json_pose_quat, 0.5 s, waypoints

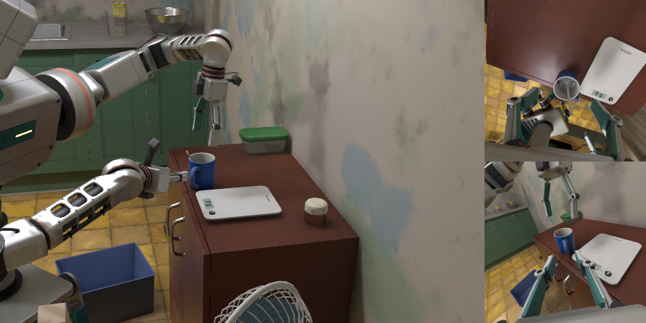R 503 283 121, -15 93 -35, 99 16 0, 46. L 475 475 165, -8 -11 -99, 82 -57 0, 118. Camera 1357 -842 796, -45 79 -41, 86 51 4
{"right": {"position": [0.503, 0.283, 0.121], "rotation": [0.435, -0.531, -0.626, -0.370], "gripper": 0.046}, "left": {"position": [0.475, 0.475, 0.165], "rotation": [0.030, 0.885, 0.460, -0.058], "gripper": 0.118}}

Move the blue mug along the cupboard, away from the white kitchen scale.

{"right": {"position": [0.504, 0.283, 0.121]}, "left": {"position": [0.477, 0.474, 0.163], "rotation": [0.018, 0.893, 0.448, -0.035]}}
